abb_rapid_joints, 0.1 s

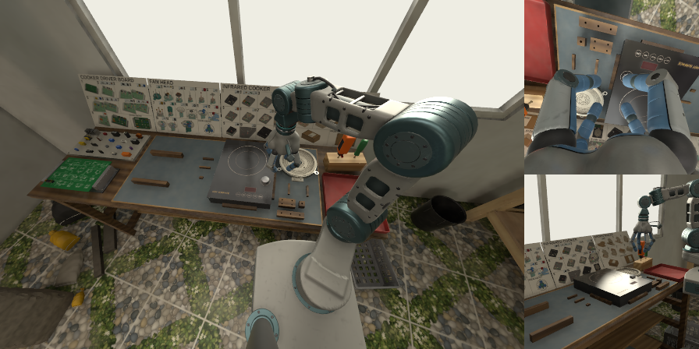R joints 27 -68 -3 115 0 69 -13, 434 118 244, -1 0 -100, 60 80 -1, 56, tips 0 -37 157, 38 0 157, 0 38 157, -38 0 157. Torso joints 581. Base. Head 3 55. Camera 12 167 763, 57 3 -82, 5 -100 0
MoveAbsJ [27.3,-67.7,-3.4,114.9,-0.5,69.0,-12.7], vmax, fine, tool0;
g_MoveTo 56.2;
Set_thumb [0.0,-36.8,157.3];
Set_index [38.5,0.0,157.2];
Set_middle [0.0,38.5,157.2];
Set_ring [-38.5,0.0,157.2];
Set_torso [581.5];
Set_base [0.0,0.0,0.0];
Set_head [3.1,55.1];

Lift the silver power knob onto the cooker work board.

MoveAbsJ [24.7,-66.6,0.0,114.2,0.0,65.9,-7.1], vmax, fine, tool0;
g_MoveTo 56.7;
Set_thumb [0.0,-37.8,157.7];
Set_index [37.8,0.0,157.7];
Set_middle [0.0,37.8,157.8];
Set_ring [-37.8,0.0,157.7];
Set_head [3.0,55.0];
